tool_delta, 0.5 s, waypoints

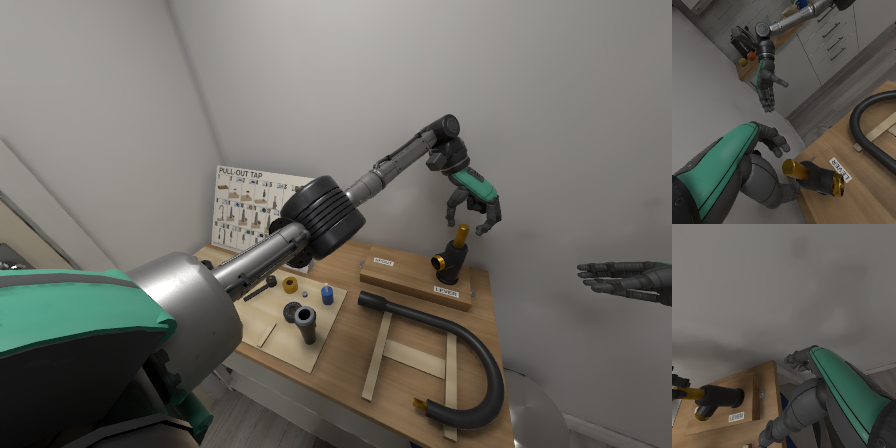R 483 369 291, -77 50 40, 61 40 69, 96, tips 15 -12 123, 21 106 124, 4 106 125, -13 107 122, -28 104 102. L 289 328 425, -1 100 -1, -87 0 50, 44, tips 15 -17 124, 24 -76 125, 6 -76 125, -10 -40 66, -21 -39 59. Base. Head 32 31. Camera 1340, -3 59 81, 100 5 0

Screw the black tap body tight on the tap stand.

R500500500t500500500 L500501474500500500501t500500500i500500500m500500500r500500500l500500500 B500500500
